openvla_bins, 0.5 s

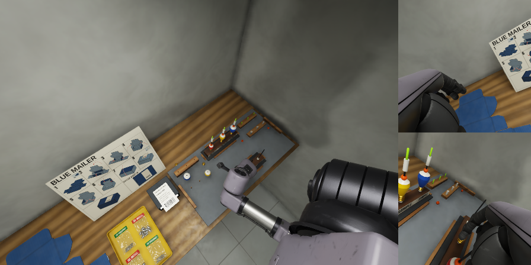R 186 177 852, -6 41 91, 74 -59 32, 27, tips 15 17 124, 23 75 126, 5 44 74, -11 40 66, -27 38 59. L -434 444 428, 0 50 87, 81 51 -29, 96, tips 15 12 123, 26 -105 124, 5 -106 125, -16 -106 122, -40 -102 103. Base. Head -54 60. Camera 987, 0 -50 -87

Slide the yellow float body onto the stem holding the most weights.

86 105 134 127 95 72 73 128 128 128 128 128 128 128 128 128 128 128 128 128 128 128 128 128 128 128 128 128 255 128 128 128 128 128 128 128 128 128 128 128 128 128 128 128 128 128 128 128 128
